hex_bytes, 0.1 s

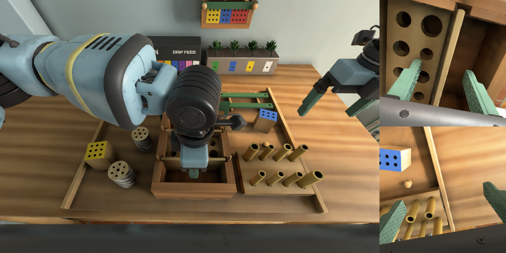R 337 273 254, 0 100 1, 100 0 -1, 110. L 9 356 161, 1 100 1, -1 1 -100, 60. Base. Head 0 53. Camera 436, 0 80 60, 100 0 0

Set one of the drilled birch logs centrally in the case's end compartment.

8008008008008008000007E77F275B80080080074E800800800800800
